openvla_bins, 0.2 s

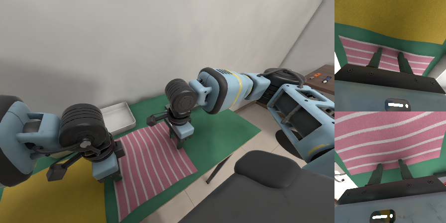R 33 113 434, 0 75 67, -46 -59 66, 44. L -162 185 355, -1 75 67, -47 -59 65, 44. Base. Camera 1148, 0 -74 -67

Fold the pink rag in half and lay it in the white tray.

128 129 129 128 128 128 102 128 128 128 128 128 128 102 128 128 128
